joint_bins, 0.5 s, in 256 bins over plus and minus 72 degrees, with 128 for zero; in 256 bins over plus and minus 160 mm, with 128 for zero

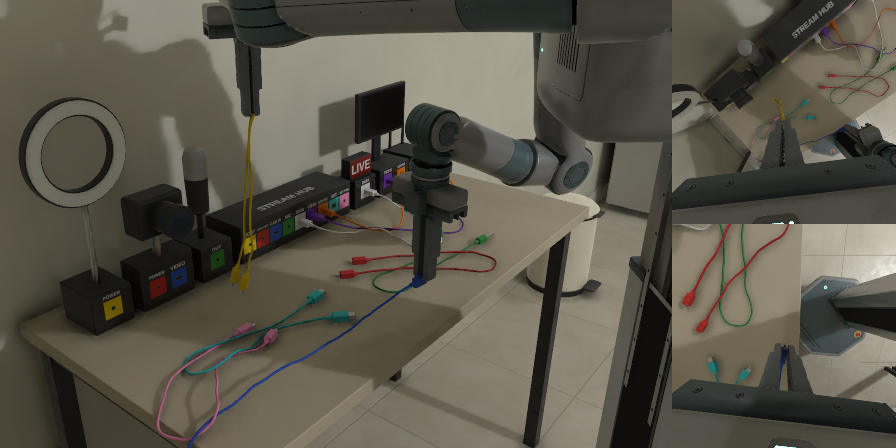R joints -17 22 -22 141 14 -115 173, 249 -218 856, 0 0 -100, -67 74 0, 11. L joints 84 -18 -79 66 78 -97 14, 546 -261 1137, 1 -2 -100, -93 -37 0, 3. Torso joints 874. Base. Camera 397 848 1425, 1 -91 -41, -100 -1 0

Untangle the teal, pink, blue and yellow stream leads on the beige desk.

128 128 128 128 128 128 128 17 115 130 122 134 115 144 132 9 128 128 128 128
